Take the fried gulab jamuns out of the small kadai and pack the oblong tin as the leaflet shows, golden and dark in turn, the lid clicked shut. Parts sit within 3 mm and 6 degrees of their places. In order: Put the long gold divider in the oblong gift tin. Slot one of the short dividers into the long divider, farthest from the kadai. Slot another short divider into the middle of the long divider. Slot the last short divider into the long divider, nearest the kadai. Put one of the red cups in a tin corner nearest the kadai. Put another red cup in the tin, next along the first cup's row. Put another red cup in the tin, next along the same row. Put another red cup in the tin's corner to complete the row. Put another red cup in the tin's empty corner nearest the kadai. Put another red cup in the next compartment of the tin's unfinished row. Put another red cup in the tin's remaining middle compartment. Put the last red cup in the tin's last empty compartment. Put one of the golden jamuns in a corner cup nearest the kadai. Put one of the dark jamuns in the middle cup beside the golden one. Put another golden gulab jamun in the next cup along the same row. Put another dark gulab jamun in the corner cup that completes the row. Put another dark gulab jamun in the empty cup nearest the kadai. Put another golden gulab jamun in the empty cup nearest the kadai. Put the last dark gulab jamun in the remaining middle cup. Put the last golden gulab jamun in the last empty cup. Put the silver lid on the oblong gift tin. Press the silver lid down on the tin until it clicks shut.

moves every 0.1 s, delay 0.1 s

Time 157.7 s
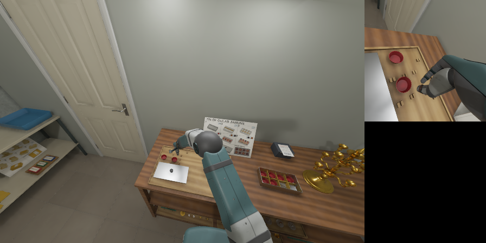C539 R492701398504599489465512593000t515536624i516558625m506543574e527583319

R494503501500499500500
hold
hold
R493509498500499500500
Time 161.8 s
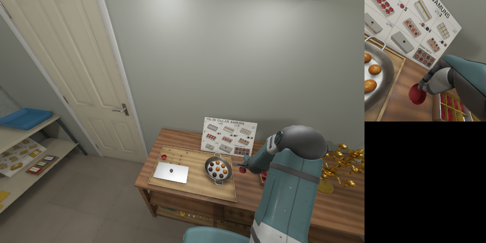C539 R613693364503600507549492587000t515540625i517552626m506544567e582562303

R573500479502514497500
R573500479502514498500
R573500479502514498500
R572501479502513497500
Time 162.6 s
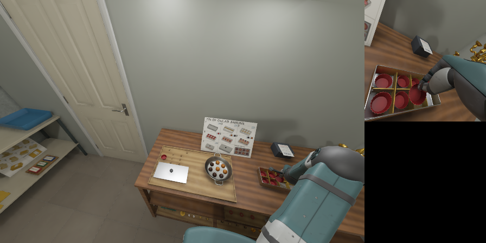C539 R670695349512599511576484562000t515540625i517552626m506544567e606572293

R532515490501504498500
R518509494
R507503497501501499500
hold
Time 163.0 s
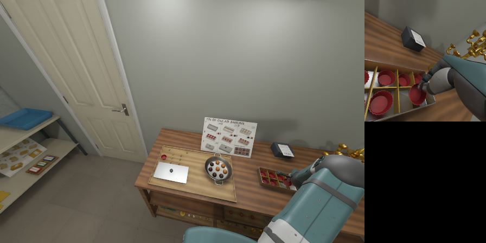C539 R681700346514598511579482558000t515540625i517552626m506544567e613580292

hold
R501510502
R501519504
R501523503
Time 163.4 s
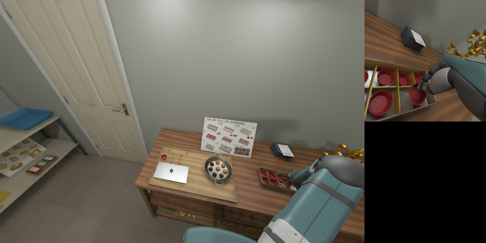C539 R681703346515598511579481558000t515540625i517552626m506544567e614581292

R500522500
R499518498
R499514497
hold
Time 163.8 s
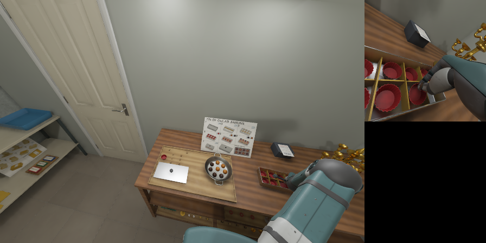C539 R681711346515598511579481558000t515540625i517552626m506544567e616589294

R500502499
R500500500
hold
Rt501505499i501496499
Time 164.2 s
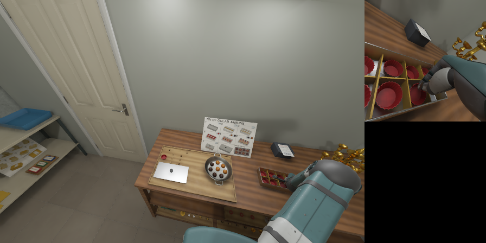C539 R681712346515598511579481558000t515540625i517552626m506544567e617590294

Rt500502500i500499500
Rt500499500i500501500
Rt500497499i499503500
Rt500495499i499505500
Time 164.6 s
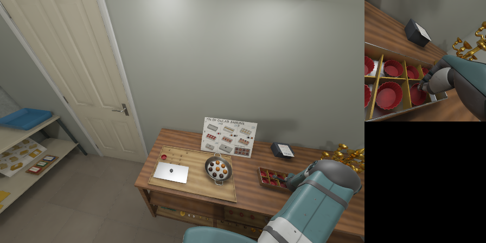C539 R681712346515598511579481558000t515539625i517552626m506544567e617590294

Rt500495499i498511501m500500503
Ri498513501m500500505
Rt501500500i499508500m500500506
Ri500504499
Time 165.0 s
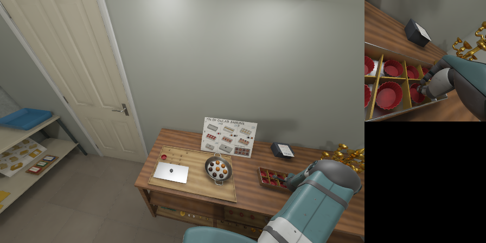C539 R681712346515598511579481558002t515534624i516558627m506543570e617590294

Rt500502500i500500498
R500498501i500499499m500500501
R500490500
R499479500
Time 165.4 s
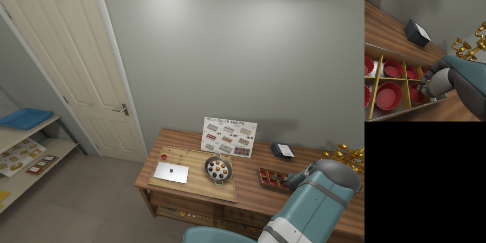C539 R681712346515598511579481558000t515536624i516558625m506544574e617590294

R493469502499499501500i500500501
R483465505499497501500
R464474510499494501500
R447487515499492502500i500499500
